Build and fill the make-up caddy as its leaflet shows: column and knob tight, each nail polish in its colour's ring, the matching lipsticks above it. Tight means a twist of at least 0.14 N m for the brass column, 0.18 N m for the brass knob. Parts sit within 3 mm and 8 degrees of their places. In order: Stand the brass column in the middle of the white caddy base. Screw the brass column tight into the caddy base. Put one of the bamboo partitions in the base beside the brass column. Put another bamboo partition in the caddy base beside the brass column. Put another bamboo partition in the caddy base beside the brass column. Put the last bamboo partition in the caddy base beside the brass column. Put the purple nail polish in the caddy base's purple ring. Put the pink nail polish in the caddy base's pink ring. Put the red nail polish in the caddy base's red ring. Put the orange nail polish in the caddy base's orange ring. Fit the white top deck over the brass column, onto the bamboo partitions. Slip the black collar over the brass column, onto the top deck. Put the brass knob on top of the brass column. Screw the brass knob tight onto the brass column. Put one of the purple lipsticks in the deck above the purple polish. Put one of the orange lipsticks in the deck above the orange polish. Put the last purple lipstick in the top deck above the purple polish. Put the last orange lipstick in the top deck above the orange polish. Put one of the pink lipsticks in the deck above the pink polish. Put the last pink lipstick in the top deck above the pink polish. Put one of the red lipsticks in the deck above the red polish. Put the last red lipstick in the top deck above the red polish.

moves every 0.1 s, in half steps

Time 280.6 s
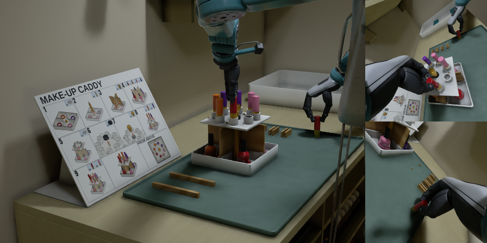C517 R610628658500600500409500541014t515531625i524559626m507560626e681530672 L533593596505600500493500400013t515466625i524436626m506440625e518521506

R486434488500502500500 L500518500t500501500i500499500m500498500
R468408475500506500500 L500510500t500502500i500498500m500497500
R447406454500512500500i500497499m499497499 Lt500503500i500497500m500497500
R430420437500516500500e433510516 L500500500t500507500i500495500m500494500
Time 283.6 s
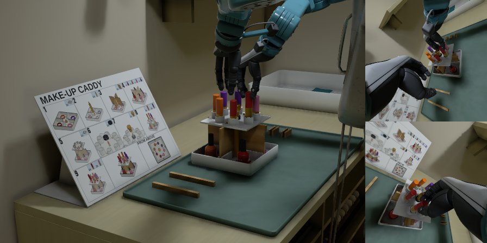C517 R545592599500600498441502581013t515531625i524559626m506560626e597529641 L527577558500600500520500402035t515479625i524428625m506429625e527512464

R500508500
hold
R500502500
hold
hold
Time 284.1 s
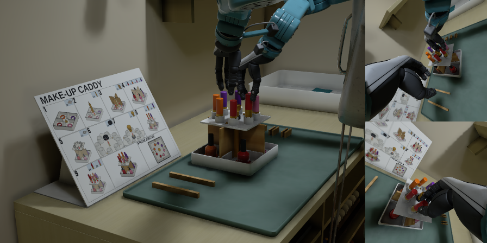C517 R545593599500600498441501581013t515531625i524559626m506560626e597530640 L527577558500600500520500402035t515479625i524428625m506429625e527512464

R500512500t500503499i500499499m500499499
R500522500t500501500i500499500m500499500
R500520500t500499500i500501500m500501500
R500510500t500498500i500502500m500502500
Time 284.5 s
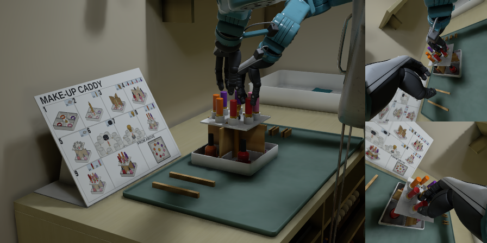C517 R545596599500600498441501581015t515530625i524559626m506560626e597532640 L527577558500600500520500402035t515479625i524428625m506429625e527512464

Rt500498500i500503500m500503500
R500498500t500497500i500503500m500503500
R500486500t500493500i500510500m500508500
R504470504500496500500t500493500i500510500m500509500
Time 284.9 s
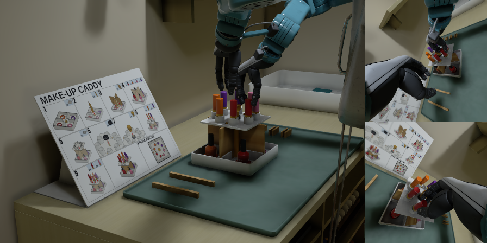C517 R545596599500600498441501581023t515526625i524564626m506565626e597531640 L527577558500600500520500402035t515479625i524428625m506429625e527512464

R523452525500478500500e521458549
R546442553500460500500e552438588
R568452579500442500500t501500499
R581468594501430499500
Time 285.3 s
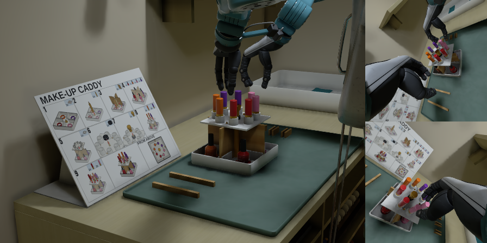C517 R553585609499600498422501562035t515521625i524572626m506572626e608521657 L526577558500600500520500402035t515479625i524428625m506429625e527512464

R588476598501424499500e671450614
R590478597501424499500m500500499e689444589
R587480594501426499500e692450557
R582482588500430500500e673452525
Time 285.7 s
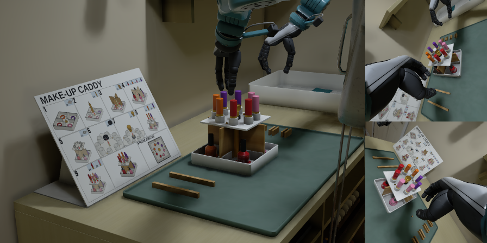C517 R570581627501600500402501518035t515522624i524572626m506572625e646510677 L527578558500600500520500402035t515479625i524428625m506429625e527512464

R562484570500446500500e629462506
R541488547499464501500e581482499
R519496526500480500500e538496497
hold
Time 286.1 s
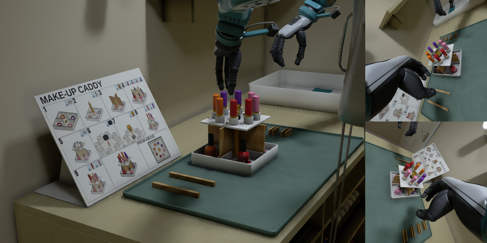C517 R582578641499600500402499481035t515522624i524572626m506572625e667505677 L527577558500600500520500402035t515479625i524428625m506429625e527511464

R500500503
hold
hold
hold
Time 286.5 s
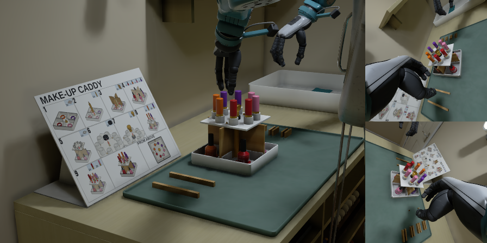C517 R582578641500600500402500481035t515522624i524572626m506572625e667505677 L527577558500600500520500402035t515479625i524428625m506429625e527511464

hold
hold
hold
hold
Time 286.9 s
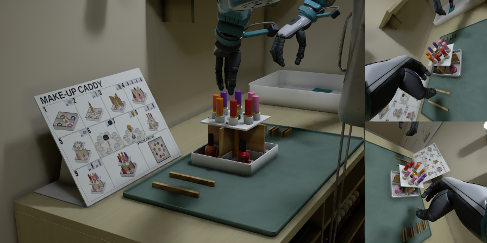C517 R582578641500600500402500481035t515522624i524572626m506572625e667505677 L527577558500600500520500402035t515479625i524428625m506429625e527511464

done
